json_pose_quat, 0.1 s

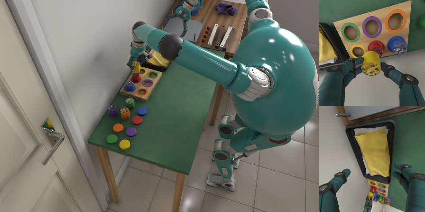R 533 -271 137, 40 32 -86, -92 14 -38, 100, tips 0 -59 146, 12 58 147, -12 57 147. L 630 60 116, 19 -7 -98, 32 95 -1, 34, tips 0 26 145, 12 -25 146, -12 -25 146. Base. Camera 181 1010 1009, 21 -62 -76, -94 -33 1
{"right": {"position": [0.533, -0.271, 0.137], "rotation": [0.265, -0.657, 0.706, -0.021], "gripper": 0.100, "thumb": [0.000, -0.059, 0.146], "index": [0.012, 0.058, 0.147], "middle": [-0.012, 0.057, 0.147]}, "left": {"position": [0.630, 0.060, 0.116], "rotation": [0.100, 0.163, 0.981, -0.019], "gripper": 0.034, "thumb": [0.000, 0.026, 0.145], "index": [0.012, -0.025, 0.146], "middle": [-0.012, -0.025, 0.146]}, "base": [0.000, 0.000, 0.000]}

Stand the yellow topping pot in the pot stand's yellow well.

{"right": {"middle": [-0.012, 0.058, 0.147]}, "left": {"position": [0.628, 0.032, 0.114], "rotation": [0.099, 0.192, 0.976, -0.022], "gripper": 0.019, "thumb": [0.000, 0.010, 0.140], "index": [0.012, -0.012, 0.143], "middle": [-0.012, -0.012, 0.143]}}
